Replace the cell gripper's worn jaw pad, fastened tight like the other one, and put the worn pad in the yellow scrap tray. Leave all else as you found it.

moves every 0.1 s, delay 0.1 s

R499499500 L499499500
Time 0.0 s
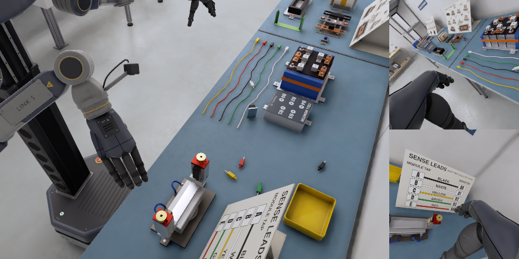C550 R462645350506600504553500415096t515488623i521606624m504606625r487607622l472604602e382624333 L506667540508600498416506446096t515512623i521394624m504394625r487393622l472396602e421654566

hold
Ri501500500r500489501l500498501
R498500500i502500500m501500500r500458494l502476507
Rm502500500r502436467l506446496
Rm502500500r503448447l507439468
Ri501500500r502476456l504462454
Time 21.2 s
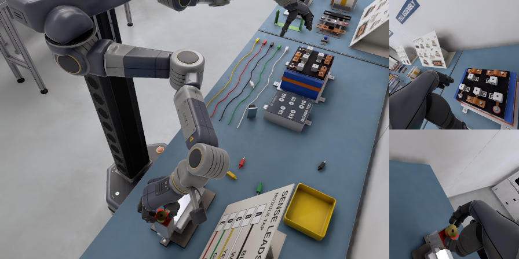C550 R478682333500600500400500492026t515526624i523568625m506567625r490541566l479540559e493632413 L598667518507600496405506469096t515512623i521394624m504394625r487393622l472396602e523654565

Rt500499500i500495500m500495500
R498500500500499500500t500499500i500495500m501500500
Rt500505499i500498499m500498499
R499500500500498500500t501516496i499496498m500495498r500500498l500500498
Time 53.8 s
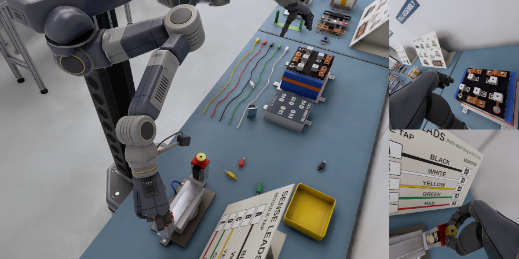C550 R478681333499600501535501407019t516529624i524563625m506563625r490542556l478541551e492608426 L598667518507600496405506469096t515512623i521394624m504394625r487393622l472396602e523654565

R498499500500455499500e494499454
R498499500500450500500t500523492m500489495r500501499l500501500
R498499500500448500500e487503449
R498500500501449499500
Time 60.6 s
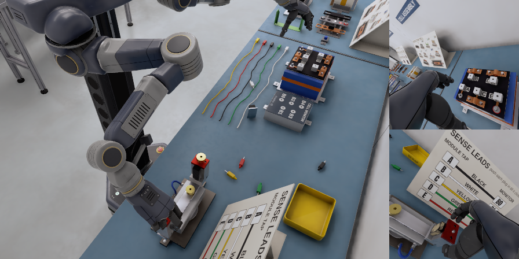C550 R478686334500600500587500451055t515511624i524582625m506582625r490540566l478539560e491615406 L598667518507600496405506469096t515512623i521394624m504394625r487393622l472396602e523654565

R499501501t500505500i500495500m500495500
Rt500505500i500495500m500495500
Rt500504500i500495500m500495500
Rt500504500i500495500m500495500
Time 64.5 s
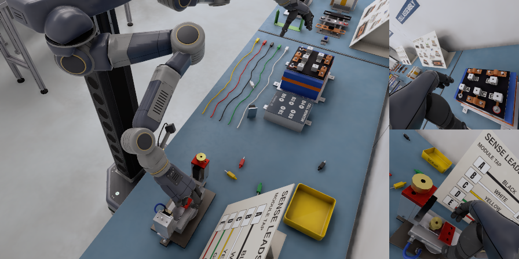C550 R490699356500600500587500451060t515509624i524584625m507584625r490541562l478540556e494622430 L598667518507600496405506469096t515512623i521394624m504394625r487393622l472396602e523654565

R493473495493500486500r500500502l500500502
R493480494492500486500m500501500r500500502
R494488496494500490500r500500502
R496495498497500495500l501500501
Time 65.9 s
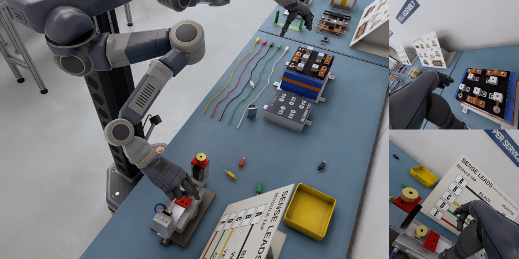C550 R489688353520597488585477452065t515495625i520600626m505551598r490540566l478539560e494619427 L598667518507600496405506469096t515512623i521394624m504394625r487393622l472396602e523654565

Ri498502499m501498491
Rm501499494
R498500499500500499500t501503501i498496501
R496501497499500498500t500512501i499487501
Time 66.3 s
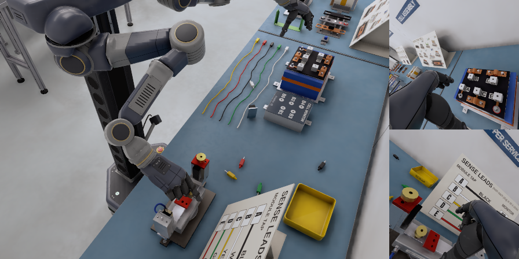C550 R489688353520597488585477452071t515488623i516605624m506544576r490540566l478539560e494619427 L598667518507600496405506469096t515512623i521394624m504394625r487393622l472396602e523654565

R494502494499500498500t500516501i499484501e500503489
R493502492499500497500t500513500i500487500e500502485
R492502490498500496500t500511500i500488500e500506484
R492502490498500496500t500514500i500487500e499507483
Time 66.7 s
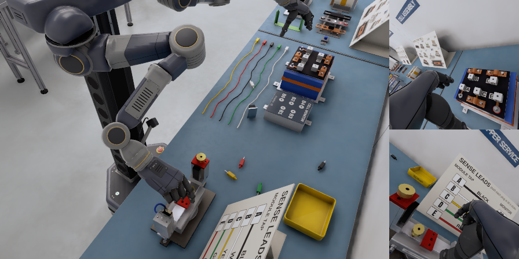C550 R487689351523596487584473452048t515503624i515589625m506544574r490540566l478539560e494620422 L598667518507600496405506469096t515512623i521394624m504394625r487393622l472396602e523654565

R492502490498500496500t500515500i500488500e499505483
R492502490498500496500t500512500i500495500
R492502491498500496500t500502500i500495500
R492502491497500496500t500501500
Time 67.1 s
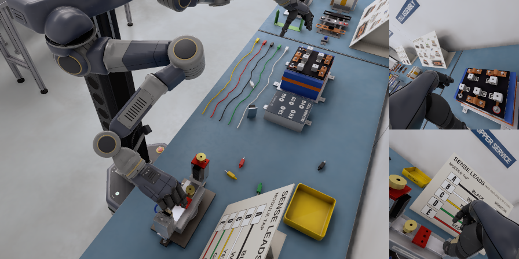C550 R484690346529594484582467453026t515518624i515576625m506544574r490540566l478539560e493623414 L598667518507600496405506469096t515512623i521394624m504394625r487393622l472396602e523654565

R492502491498500496500t500499500i500498500
R494502492t500506499i500494499m500500499r500500499l501500499
R496502494t500501500i500498500m500500501r500500499l501500500
R497501496t500506499i500493499m500500499l500500499
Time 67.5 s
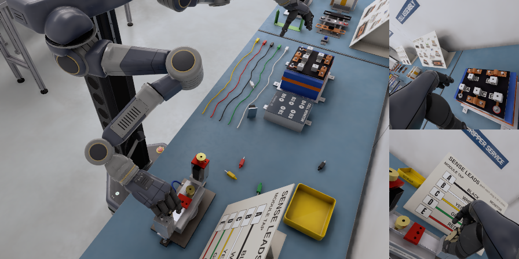C550 R482691342533592481580462454023t515520624i515573625m506544574r490540566l479539560e492626408 L598667518507600496405506469096t515512623i521394624m504394625r487393622l472396602e523654565

R496500496t500499500i500502500m500500501r500500501l500500501
R496500496
R496500496
hold
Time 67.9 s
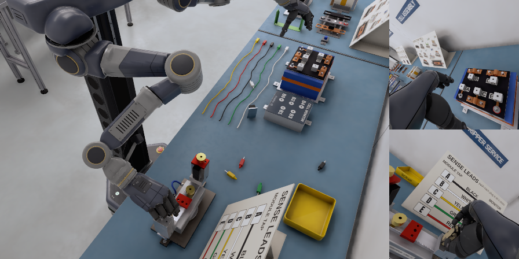C550 R481691340533592481580462454020t515522624i515571625m506544574r490540566l479539560e492627406 L598667518507600496405506469096t515512623i521394624m504394625r487393622l472396602e523654565

Rr500500499
R499500500
hold
Rt500503500i500498500
Rt500504500i500497500
hold
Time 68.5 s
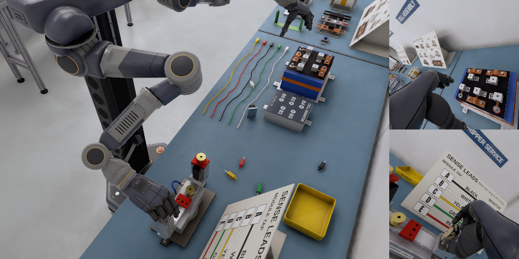C550 R481691340533592481580462454021t515521624i515572625m506544574r490540566l479539560e491628405 L598667518507600496405506469096t515512623i521394624m504394625r487393622l472396602e523654565

Rt500503500i500497500
Rt500503500i500497500
Rt500503500i500497500
Rt500503500i500497500
Rt500503500i500497500
Rt500503500i500497500
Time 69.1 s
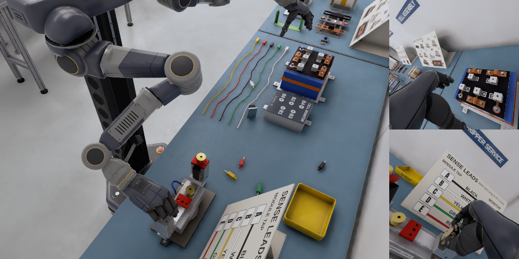C550 R481691340533592481580462454012t515528624i516567625m506544574r490540566l479539560e491628405 L598667518507600496405506469096t515512623i521394624m504394625r487393622l472396602e523654565

Rt500501500i500496500
Rt500502500i500498500l500500499
Rt501509498i501492498m500500498r500501498l500500498
Rt501515495i502486495m500500497r500500497l501500497
Rt501516495i502485495m500500497r500500497
R499499500t501516495i502484495m500500497r500500497l501501497
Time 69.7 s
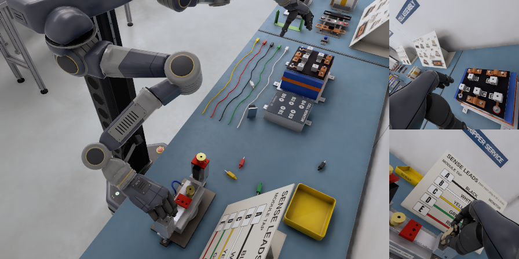C550 R481691340533592481580462454009t515530624i516564625m506544572r490540564l479539558e491628405 L598667518507600496405506469096t515512623i521394624m504394625r487393622l472396602e523654565

R499495500499500499500m500500497r500500497
R498489499m500500497r500500497l500500498e500492499
R498484499i502485495m500500497r500500497l500500498e500488501 Le501499499
R499480500500500500500e500488503
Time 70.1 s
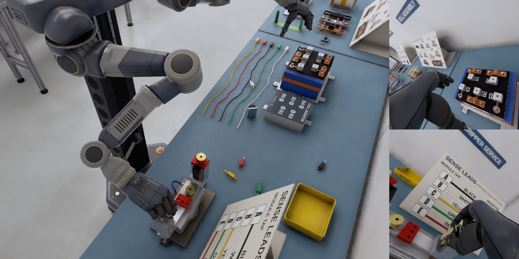C550 R481688340534592480580461454009t515530624i516563625m506544569r490540560l479540555e491626405 L598667518507600496405506469096t515512623i521394624m504394625r487393622l472396602e523654565

R499479500t501517495m500500497r500501497l500501498e501489505
R499479500e501488505
R499479500m500500497l500501498e500488504
R499480500e500490504
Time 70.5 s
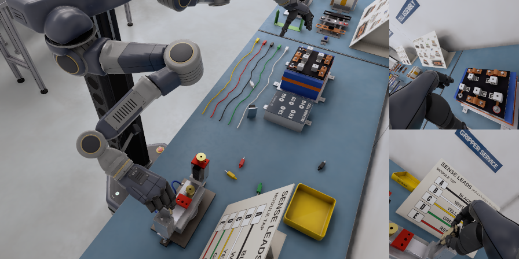C550 R481679340533592480580461454009t515530624i515563625m507544565r490541557l478540553e492621407 L598667518507600496405506469096t515512623i521394624m504394625r487393622l472396602e523654565

R499483499m500501498r500501499l500501499e500491503
R498488499
R498494500
R498498500r499501499
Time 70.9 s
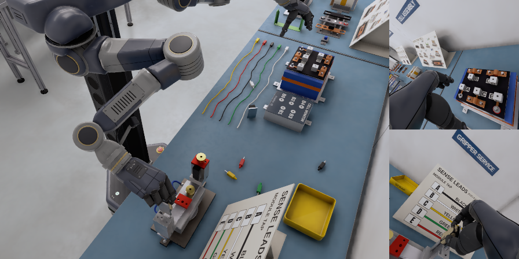C550 R481672340534592480580461454009t515530624i515563625m507545563r490542556l478542551e492617409 L598667518507600496405506469096t515512623i521394624m504394625r487393622l472396602e523654565

hold
hold
R499493500
R500486500
R504475501e499486509
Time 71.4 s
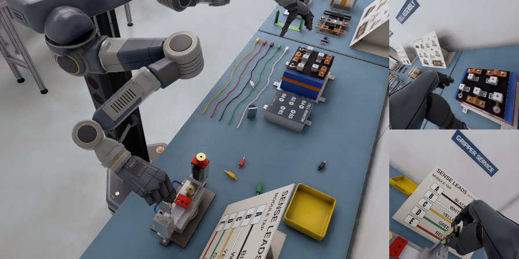C550 R481670340534592480580461454009t515530624i515563625m507545563r490542556l478542551e492616409 L598667518507600496405506469096t515512623i521394624m504394625r487393622l472396602e523654565

R510466502500499500500e500480517
R523466503e500482527
R536472505500499499500e500486534
R543480506500499499500
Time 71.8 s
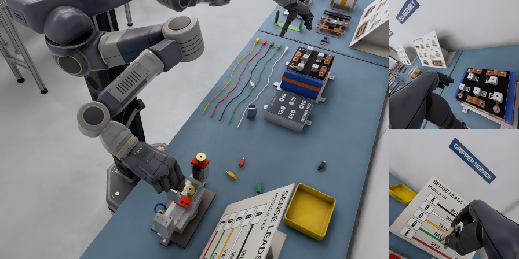C550 R489657341534592481581461455009t515530624i515563625m507545563r490542556l478542551e492609417 L598667518507600496405506469096t515512623i521394624m504394625r487393622l472396602e523654565

R546487506
R548490506499499500500e499501532
R548490506e499508526
R547490507500499499500e501518521
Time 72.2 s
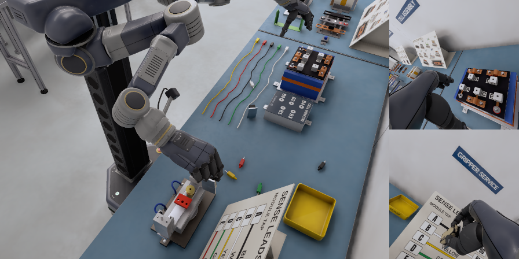C550 R511651344534592481581461457009t515530624i515563625m507545563r490542556l478542551e492607432 L598667518507600496405506469096t515512623i521394624m504394625r487393622l472396602e523654565

R547491507e500513517
R547490506
R547490506499499499500
R547490507
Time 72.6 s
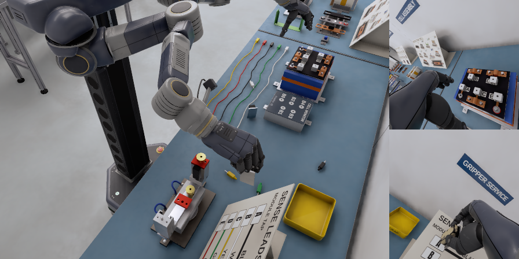C550 R533647347535592482582461458009t515530624i515563625m507545563r490542556l478542551e491612440 L598667518507600496405506469096t515512623i521394624m504394625r487393622l472396602e523654565

R547490506e500500501
R546490506500499499500e500498498
R546490506e501500494
R547490506
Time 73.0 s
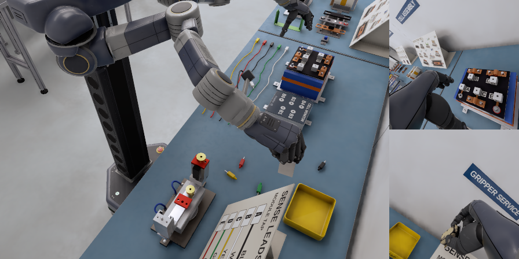C550 R555643350535592483582461459009t515530624i515563625m507545563r490542556l478542551e491612440 L598667518507600496405506469096t515512623i521394624m504394625r487393622l472396602e523654565

R547490506499499499500
R546497506
R543506505
R534522503500499499500e503515482
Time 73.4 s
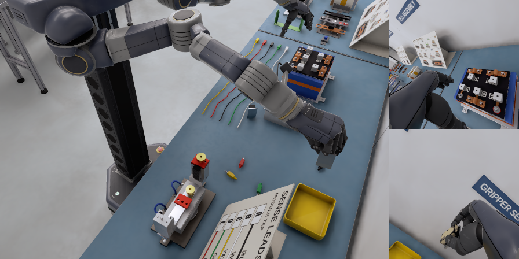C550 R577641353536592482583460460009t515530624i515563625m507545563r490542556l478542551e493615435 L598667518507600496405506469096t515512623i521394624m504394625r487393622l472396602e523654565

R522537501e503519486
R510546500500499499500e503523491
R501549499e501525496 Le501499499
R497550499e500525498
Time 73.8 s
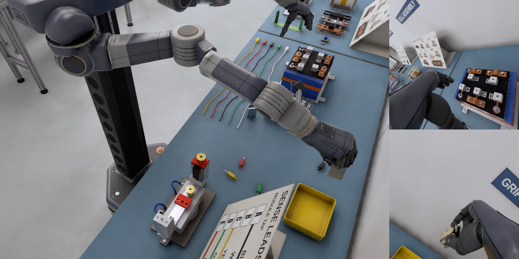C550 R586658355536592483583460461009t515530624i515563625m507545563r490542556l478542551e494623429 L598667518507600496405506469096t515512623i521394624m504394625r487393622l472396602e523654565

R497550499500499500500e498525496
R498550499e498527492
R498549499500499499500t500517495r500501500e497527491
R497546500e497525491
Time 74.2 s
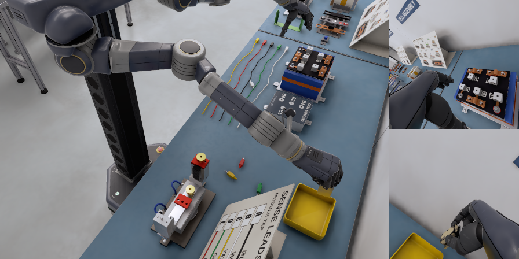C550 R586681354537592484584460462009t515530624i515563625m507545563r490542556l478542551e493634428 L598667518507600496405506469096t515512623i521394624m504394625r487393622l472396602e523654565

R497540500499499500500e496520491
R498528500e497517490
R498516500e497510494
R498507500
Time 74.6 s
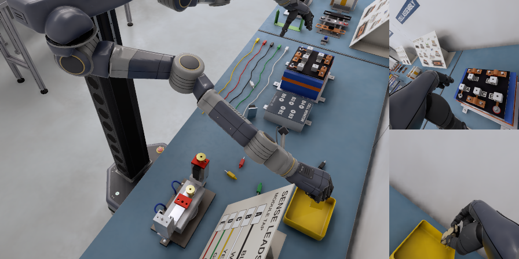C550 R586697354537591483584459464009t514530624i515563625m507545563r490543556l478542551e492643425 L598667518507600496405506469096t515512623i521394624m504394625r487393622l472396602e523654565

hold
hold
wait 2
R498498500
R498497500
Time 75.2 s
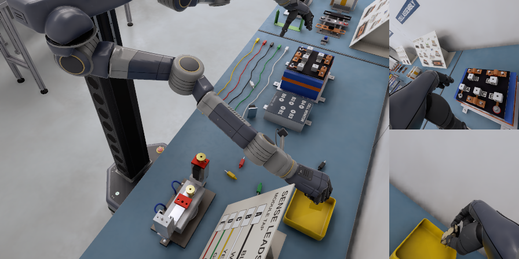C550 R586698354537591483584459464009t514530624i515563625m507545563r490543556l478542551e492644424 L598667518507600496405506469096t515512623i521394624m504394625r487393622l472396602e523654565

hold
hold
hold
R497504500
R497510500501500499500
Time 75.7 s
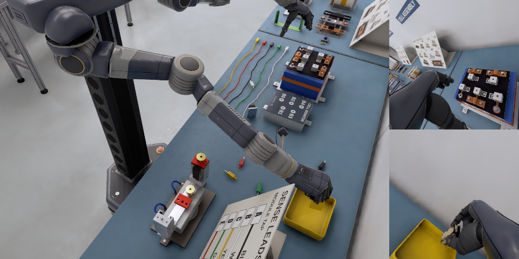C550 R586697354537591483584459464009t514530624i515563625m507545563r490543556l478542551e492644424 L598667518507600496405506469096t515512623i521394624m504394625r487393622l472396602e523654565

R498518500
R498523500500500500500
R498521500t502517495i502486496
R498515500
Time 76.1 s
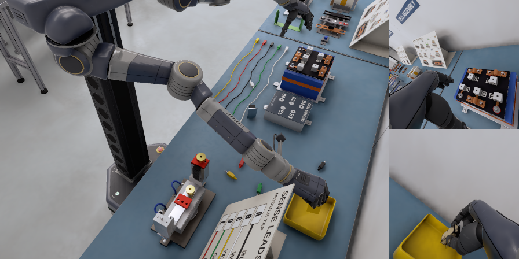C550 R586705354537591484584459463009t514530624i515563625m507545563r490543556l478542551e490648422 L598667518507600496405506469096t515512623i521394624m504394625r487393622l472396602e523654565

R498510500
R497508500
R497504500
hold
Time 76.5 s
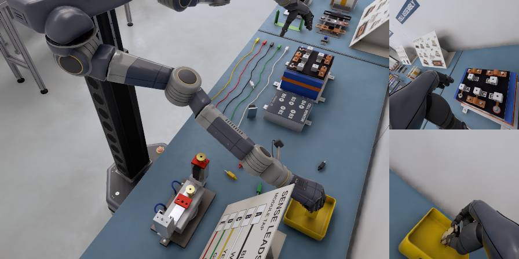C550 R586711354537591484584459463009t514531624i515564625m507545563r490543556l478542551e489652419 L598667518507600496405506469096t515512623i521394624m504394625r487393622l472396602e523654565

hold
Rt501508498i501493498
Rt501500500i500499500
Rt500499500i500502500
Rt500498500i500503500
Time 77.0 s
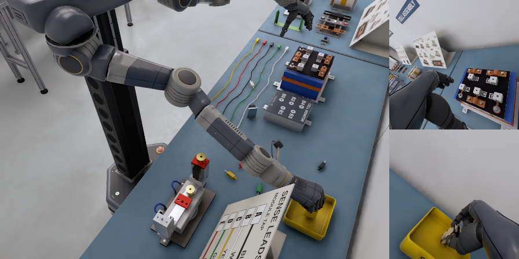C550 R586711354537591484584459463010t514529624i515564625m507545563r490543556l478542551e489652419 L598667518507600496405506469096t515512623i521394624m504394625r487393622l472396602e523654565

Rt499497500i500504500
R498498500t500492500i500508500m500500502r500499502l500499501
R498493500t500492500i500508500m500499506r500500504l500500503
R498486501m500500506r500498506l500499504
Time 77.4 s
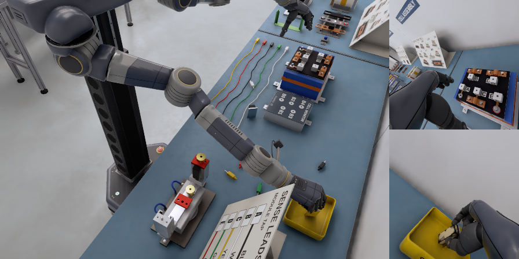C550 R586711354537591484584459463016t514526624i515569625m507545563r490543556l478541551e489652419 L598667518507600496405506469096t515512623i521394624m504394625r487393622l472396602e523654565

R497477506501498502500t501497500i500502500m500500506r500499503l501497504e506484510
R494474514502497505500m500500505r500497504l501498504e507478517
R490482529503495509500m500499504r500498503l501499504
R486493542504493512500m500499503r500499503
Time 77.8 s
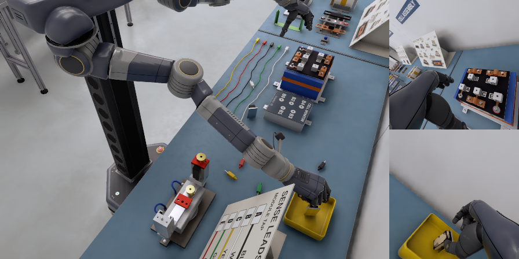C550 R585702357535593486586463465025t515520624i515575625m507544571r490541562l478539556e491646425 L598667518507600496405506469096t515512623i521394624m504394625r487393622l472396602e523654565

R485497548504493513500r500500502
R485498549504493514500
R485499548504492514500r500501501e498488525
R485499548504492514500
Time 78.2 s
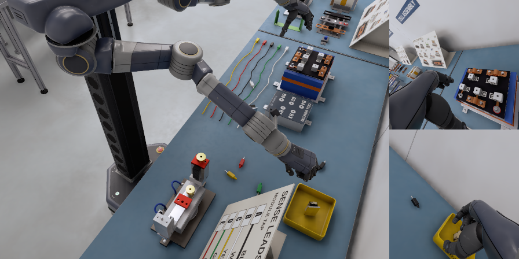C550 R579701378517598494595482473024t515519624i515575625m507543574r490540565l479539559e491641439 L598667518507600496405506469096t515512623i521394624m504394625r487393622l472396602e523654565

R485499549504492511500
R484499549502492508500
R484498549501492504500
R484498550501492501500e485496534
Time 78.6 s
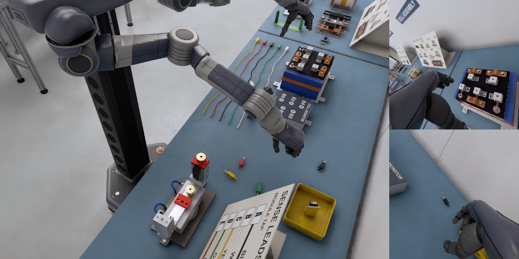C550 R572701400501600499599499484024t515519624i515575625m507543574r490540566l479539559e488638452 L598667518507600496405506469096t515512623i521394624m504394625r487393622l472396602e523654565

R483499550500492501500e482496534
R483499549500492500500e480499532
R483500548500492500500e479499530
R483499549500492501500
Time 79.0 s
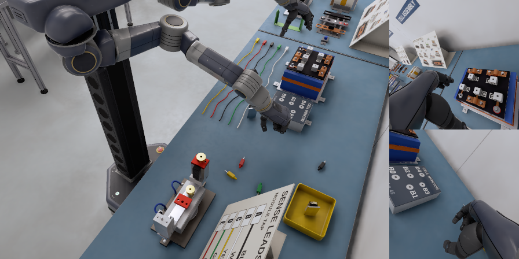C550 R565700422501600500600499496024t515519624i515575625m507543574r490540566l479539559e479637468 L598667518507600496405506469096t515512623i521394624m504394625r487393622l472396602e523653565

R484498549501492501500
R484498548501492500500
R484499545500493500500e477498521
R486500540500494500500e480496517
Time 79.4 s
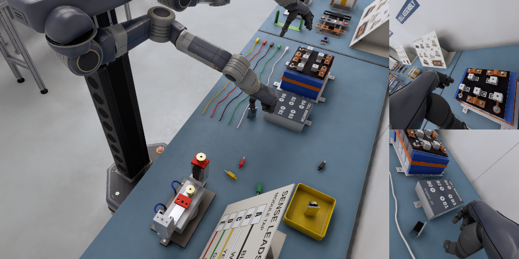C550 R558700444500600500600500509024t515519624i515575625m507543574r490540566l479539559e468637480 L598667518507600496405506469096t515512623i521394624m504394625r487393622l472396602e523654565

R491502527500495500500
R494504514500497500500
R497503506
hold
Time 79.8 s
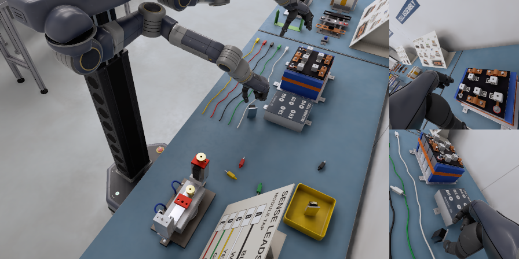C550 R554701457500600500599500516024t515519624i515575625m507543574r490540566l479539559e461637486 L598667518507600496405506469096t515512623i521394624m504394625r487393622l472396602e523654565

hold
hold
R499503501500501500500t500502500i500499500
R499509502500502500500t500508499i500493499m500500499r500500499l500500499
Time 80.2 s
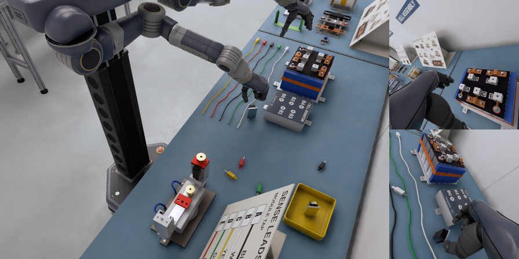C550 R554701457500600500599500516024t515519624i515575625m507543574r490540566l479539559e461637486 L598667518507600496405506469096t515512623i521394624m504394625r487393622l472396602e523654565

R499513502500503500500t500502500i500499500m499500500r500500501l501500500
R499514502500503500500t501508499i501493499m500500499r500500499l500500499
R499514501t500498500i500501500m500500501r500500501l500500501
R499513500
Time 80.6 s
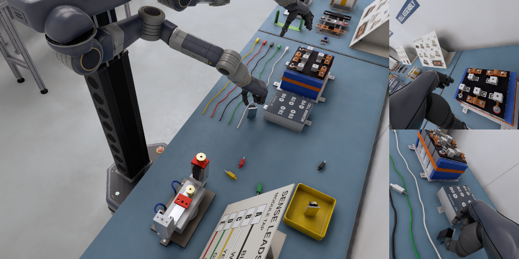C550 R554707458500600500599500512016t515526624i516570625m506543573r490540565l479539559e460640486 L598667518507600496405506469096t515512623i521394624m504394625r487393622l472396602e523654565

R498511499i499502501
R499508500e502502498
R499505500
hold
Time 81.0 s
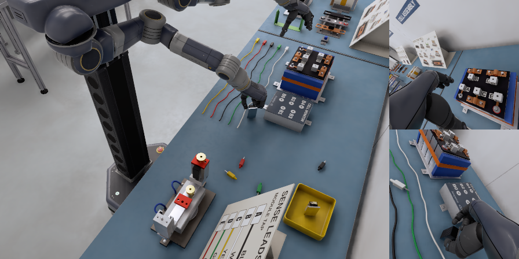C550 R554712458500600500599500512020t515522624i515572626m506543574r490540566l478539560e461643485 L598667518507600496405506469096t515512623i521394624m504394625r487393622l472396602e523654565

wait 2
Rt500504501i500494500
hold
Rt500505500i500494500
Rt500506500i501494500
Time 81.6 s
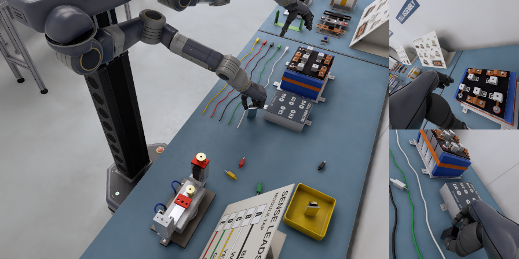C550 R554712458500600500599500512015t515525625i515567626m506543574r490540566l478539560e461643485 L598667518507600496405506469096t515512623i521394624m504394625r487393622l472396602e523654565

Rt500506500i501494500
Ri501494500
Rt500504499i500495499
Rt501512496i502487495m500500498r500500498l501500498
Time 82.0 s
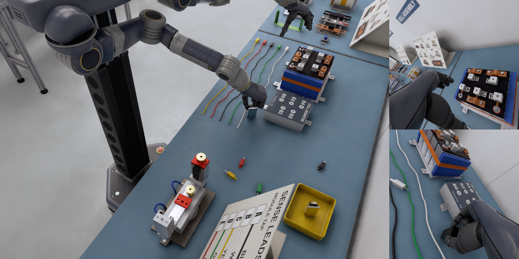C550 R554712458500600500599500512009t515529625i516563626m506543574r490540566l478539560e461643485 L598667518507600496405506469096t515512623i521394624m504394625r487393622l472396602e523654565

Rt502519493i503480492m500500497r500500497
Rt502522492i503479491m500500497l501500497
R498495500t502523492i503479492m500500497r500500497l501500497
R498489500m500500497r500500497
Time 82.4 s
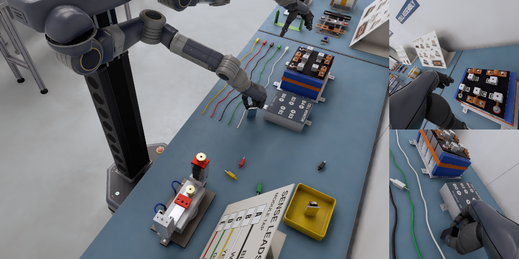C550 R554712458500600500599500512007t515530624i515561625m507543572r490540564l479539558e461643485 L598667518507600496405506469096t515512623i521394624m504394625r487393622l472396602e523654565

R499481500m500500497r500500497l501500498
R499473500501501500500t502522493m500500497r500500497l500500498
R499463500501503500500e499480505
R499454500500504500500m500500497r500501497l500500498e498474506
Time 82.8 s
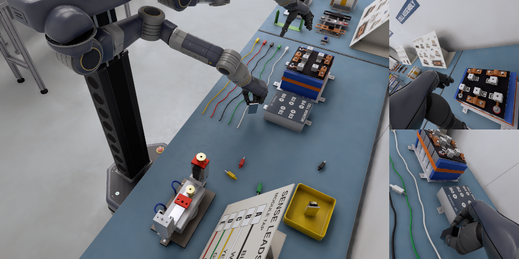C550 R554705458500600500599500511007t515530624i515561625m507544568r490540560l479539555e460639486 L598667518507600496405506469096t515512623i521394624m504394625r487393622l472396602e523654565

R496450497500505500500e498473505
R494449492501506500500m500500497r500501498l500501498e497475504
R489454483501506500500e498477503
R482464472501506500500e500487500
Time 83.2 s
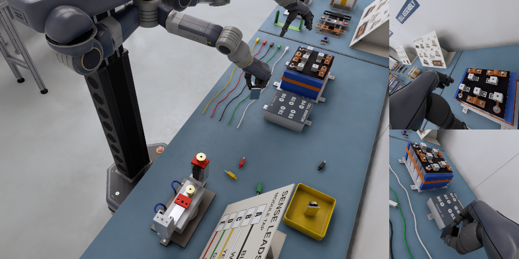C550 R553683457500600501600500504007t515530624i515561625m507544565r490541558l479539553e459628489 L598667518507600496405506469096t515512623i521394624m504394625r487393622l472396602e523654565

R476475463501506500500m500501498r499501499l500501499e501500500
R473485458500506500500e503499498
R472491456500505500500
R471493456501505501500r500502499l500501500e512503493
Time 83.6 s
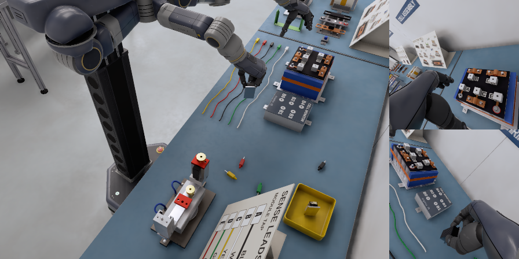C550 R544672442501600502600499494007t515530624i515561625m507545563r490542557l478541551e459624489 L598667518507600496405506469096t515512623i521394624m504394625r487393622l472396602e523654565

R472493456501505501500e515508489
R472494456500505500500
R471493455500505500500
R471493456501505500500e521491482
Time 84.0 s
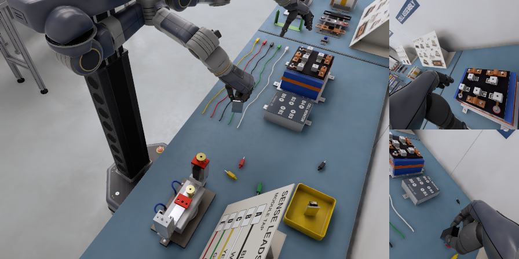C550 R532669422501600503599500486008t515530624i515561625m507545563r490543556l478542551e464626485 L598667518507600496405506469096t515512623i521394624m504394625r487393622l472396602e523654565

R472493456501505500500e523490479
R472493456500505500500e524492475
R471493455500505500500e526497470
R471493456501505500500
